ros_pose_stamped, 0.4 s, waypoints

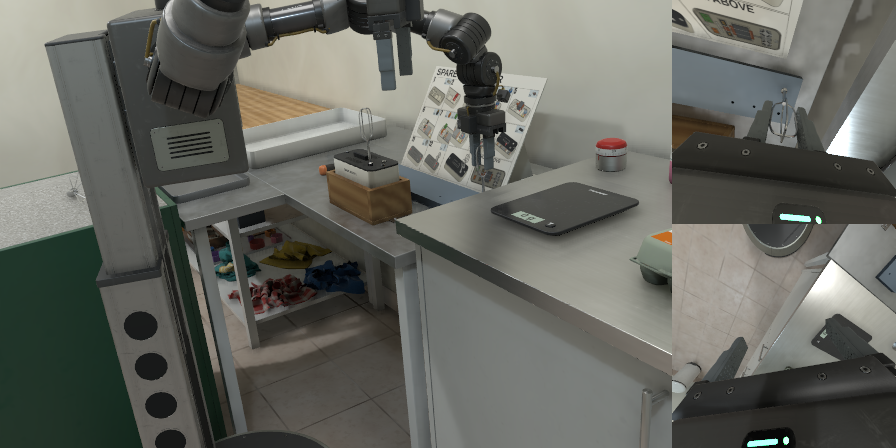R 380 -259 399, 0 0 -100, 46 89 0, 110. L 649 113 115, 0 0 -100, 32 -95 0, 33. Base. Camera 132 -1268 568, 11 93 -36, 98 -17 -12
right_pose: {position: {x: 0.3797, y: -0.2595, z: 0.3991}, orientation: {x: 0.235, y: 0.972, z: -0.001, w: 0.001}}
right_gripper: {position: 0.1100}
left_pose: {position: {x: 0.6490, y: 0.1134, z: 0.1152}, orientation: {x: 0.987, y: 0.160, z: -0.002, w: 0.001}}
left_gripper: {position: 0.0326}
base: {forward: 0.0000, left: 0.0000, turn_left: 0.000}

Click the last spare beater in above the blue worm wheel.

right_pose: {position: {x: 0.3796, y: -0.2593, z: 0.3991}, orientation: {x: 0.235, y: 0.972, z: -0.001, w: 0.001}}
left_pose: {position: {x: 0.6413, y: 0.1160, z: 0.1636}, orientation: {x: 0.987, y: 0.161, z: -0.001, w: 0.001}}
left_gripper: {position: 0.0000}
base: {forward: 0.0002, left: 0.0000, turn_left: 0.000}
